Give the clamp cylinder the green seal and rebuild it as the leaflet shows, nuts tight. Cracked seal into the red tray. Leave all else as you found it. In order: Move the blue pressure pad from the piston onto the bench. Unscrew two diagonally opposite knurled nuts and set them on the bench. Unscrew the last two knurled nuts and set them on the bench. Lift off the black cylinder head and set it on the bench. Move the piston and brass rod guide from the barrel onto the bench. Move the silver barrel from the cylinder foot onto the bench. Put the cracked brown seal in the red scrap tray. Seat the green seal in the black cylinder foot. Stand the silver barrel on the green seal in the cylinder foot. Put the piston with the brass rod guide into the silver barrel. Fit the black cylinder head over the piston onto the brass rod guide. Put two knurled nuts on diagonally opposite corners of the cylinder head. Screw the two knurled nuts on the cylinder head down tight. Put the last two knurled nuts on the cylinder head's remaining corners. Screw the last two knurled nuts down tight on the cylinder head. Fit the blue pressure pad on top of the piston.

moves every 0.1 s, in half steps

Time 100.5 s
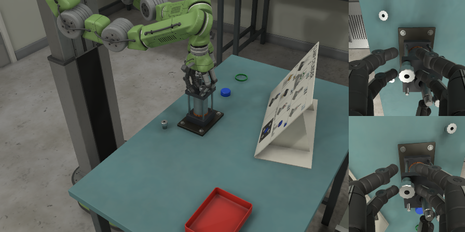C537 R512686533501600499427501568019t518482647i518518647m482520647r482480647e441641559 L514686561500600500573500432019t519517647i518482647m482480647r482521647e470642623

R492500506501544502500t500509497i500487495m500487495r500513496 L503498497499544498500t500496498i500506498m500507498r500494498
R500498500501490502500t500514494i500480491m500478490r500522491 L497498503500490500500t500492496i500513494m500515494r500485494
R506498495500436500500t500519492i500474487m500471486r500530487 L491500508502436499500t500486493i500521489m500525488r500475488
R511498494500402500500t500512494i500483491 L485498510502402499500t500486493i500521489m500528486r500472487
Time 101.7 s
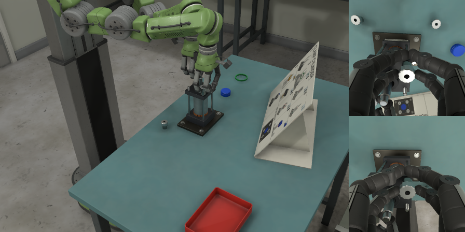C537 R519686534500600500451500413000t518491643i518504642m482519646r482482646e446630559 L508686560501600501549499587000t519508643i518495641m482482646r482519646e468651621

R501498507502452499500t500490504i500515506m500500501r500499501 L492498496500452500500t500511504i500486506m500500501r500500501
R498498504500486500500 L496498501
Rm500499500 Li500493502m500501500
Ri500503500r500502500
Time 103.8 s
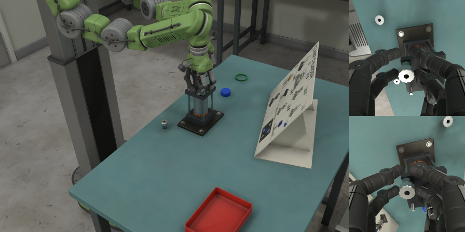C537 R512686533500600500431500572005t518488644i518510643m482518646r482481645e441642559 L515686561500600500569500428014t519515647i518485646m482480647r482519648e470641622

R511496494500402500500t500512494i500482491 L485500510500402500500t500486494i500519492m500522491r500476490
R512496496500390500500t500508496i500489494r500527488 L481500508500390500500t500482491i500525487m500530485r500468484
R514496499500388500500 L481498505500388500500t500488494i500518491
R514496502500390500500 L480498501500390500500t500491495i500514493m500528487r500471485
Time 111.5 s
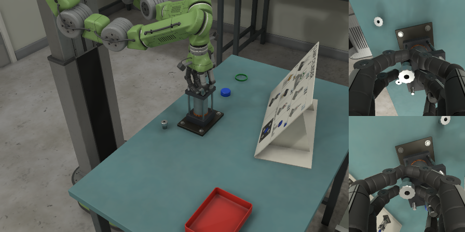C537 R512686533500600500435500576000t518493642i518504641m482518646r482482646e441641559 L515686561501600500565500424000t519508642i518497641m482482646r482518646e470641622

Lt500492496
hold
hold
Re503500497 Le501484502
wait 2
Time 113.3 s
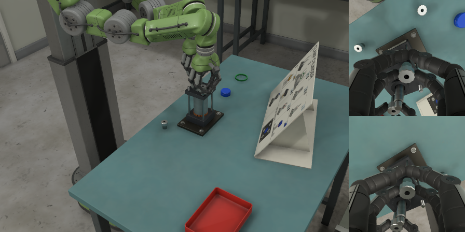C537 R517686532499600501413500450000t518493642i518504641m482518646r482482646e445633558 L509686562501600500586499550000t519508642i518497641m482482646r482518646e468647623

R510498512499390498500 L486498488500390500500
R506496513500402500500 L488496489500402500500
R502490509500444500500 L493492495498444501500
R500486503502482499500 L497488500498482501500
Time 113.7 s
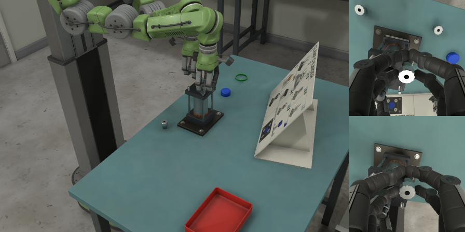C537 R519685534499600500461500408000t518493642i518504641m482518646r482482646e446629559 L507685560500600500538500592000t519508642i518497641m482482646r482518646e468650621

hold
hold
hold
hold
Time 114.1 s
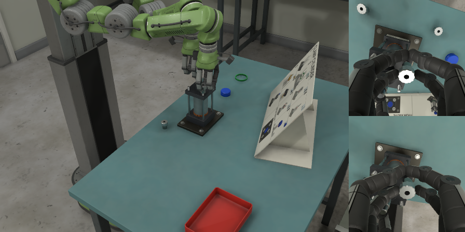C537 R519684534500600501462501407000t518493642i518504641m482518646r482482646e446629559 L507684560500600500537500593000t519508642i518497641m482482646r482518646e468649621

hold
hold
hold
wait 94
Re506508498
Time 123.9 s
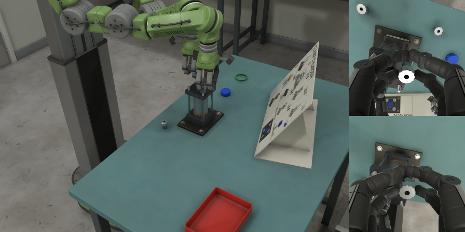C537 R519684534500600501462501407000t518493642i518504641m482518646r482482646e446629559 L507684560500600500538500593000t519508642i518497641m482482646r482518646e468649621

hold
hold
R498490501
R496482501
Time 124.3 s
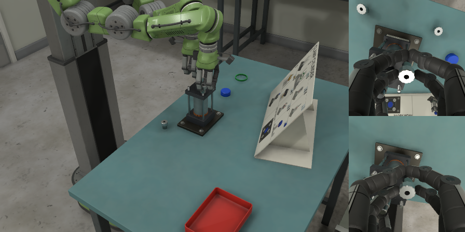C537 R519684534500600501462501407000t518493642i518504641m482518646r482482646e446630559 L507684560500600500538500593000t519508642i518497641m482482646r482518646e468649621

R490470500
R480462498
R454464488
R423476477
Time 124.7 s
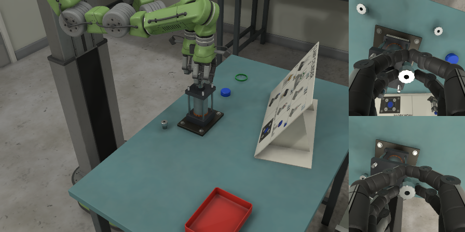C537 R515677533500600500462501407000t518493642i518504641m482518646r482482646e443628559 L507684560500600500538500593000t519508642i518497641m482482646r482518646e468649621

R403490472e433524497
R398502469e429518501
R402528471e428518504
R414552476e435528506 L498496501
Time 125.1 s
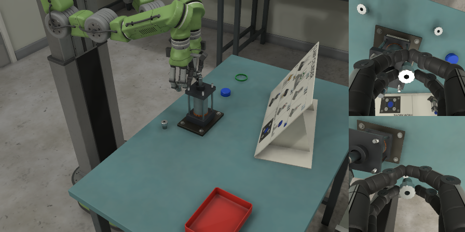C537 R495678527501600500462501407000t518493642i518504641m482518646r482482646e427633560 L507684560500600500538500593000t519508642i518497641m482482646r482518646e468649621

R431576481e448544506 L498492501
R443588484e459550507 L500482503
R450594486e462548507 L502472509e502492499
R454594488 L505466522
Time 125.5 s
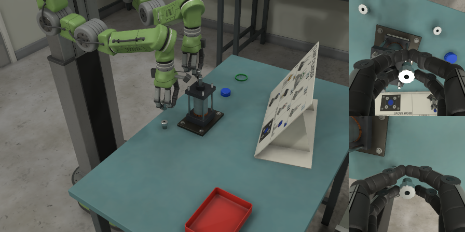C537 R482696522500600501462501407000t518493642i518504641m482518646r482482646e416643561 L507681560500600500538500593000t519508642i518497641m482482646r482518646e468647621

R456594489 L513474551
R456592489 L519492582
R462580494 L524516596
R471566495 L525536595
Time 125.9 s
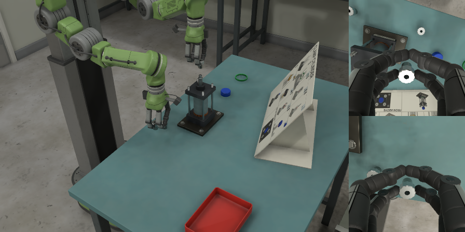C537 R473715520500600501462501407000t518493642i518504641m482518646r482482646e410651563 L511679574500600499538501593000t519508642i518497641m482482646r482518646e466645631

R482550497 L525560585
R490536498 L521578571
R496528498 L515590557
R497524500 L512594547
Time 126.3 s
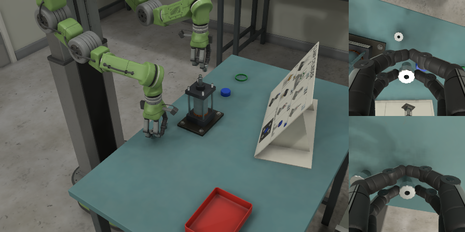C537 R471724519500600501462501407000t518493642i518504641m482518646r482482646e408655563 L516695590500600500538500593000t519508642i518497641m482482646r482518646e463657641

R496514501 L509596544
L508594542
L507584538
L507570531
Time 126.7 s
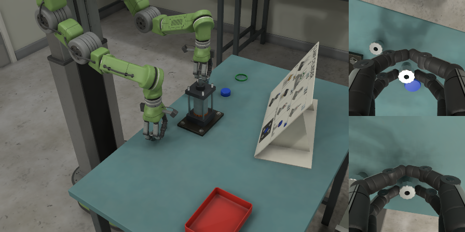C537 R471726519500600501462501407000t518493642i518504641m482518646r482482646e408655564 L518715599499600500538500593000t519508642i518497641m482482646r482518646e460666647

L505550519
L500536510
L498528504
L497524503
